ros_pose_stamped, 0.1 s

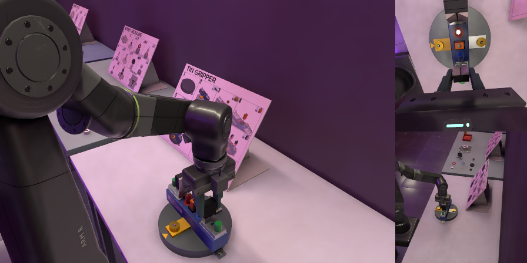R 402 94 119, 0 0 -100, 100 -4 0, 38. Base. Camera 83 -276 613, 53 68 -51, 79 -61 0
pose: {position: {x: 0.4024, y: 0.0939, z: 0.1193}, orientation: {x: 0.720, y: 0.694, z: 0.001, w: 0.001}}
gripper: {position: 0.0376}
base: {forward: 0.0000, left: 0.0000, turn_left: 0.000}

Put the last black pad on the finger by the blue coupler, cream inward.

pose: {position: {x: 0.4027, y: 0.0939, z: 0.1238}, orientation: {x: 0.720, y: 0.694, z: 0.002, w: 0.002}}
gripper: {position: 0.0466}
base: {forward: 0.0000, left: -0.0001, turn_left: 0.000}
